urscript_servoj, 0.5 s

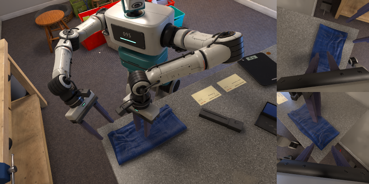R joints 100 -8 -99 40 -51 73 -56, 547 155 69, -8 49 -87, 99 17 0, 76. L joints -47 129 51 103 110 -78 38, 472 296 72, 10 1 -99, -7 -100 -2, 34. Torso joints 356. Camera 743 556 741, -48 -44 -75, -57 81 -11
servoj([1.7516, -0.1389, -1.7344, 0.6945, -0.8865, 1.2788, -0.9784]) # right
rq_move(104) # right
servoj([-0.8142, 2.2436, 0.8864, 1.7952, 1.9202, -1.3613, 0.6555]) # left
rq_move(187) # left
set_torso([0.356])

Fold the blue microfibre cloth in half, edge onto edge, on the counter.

servoj([-0.6661, 1.9664, 0.8866, 2.1144, 1.9132, -1.5444, 0.4162]) # left
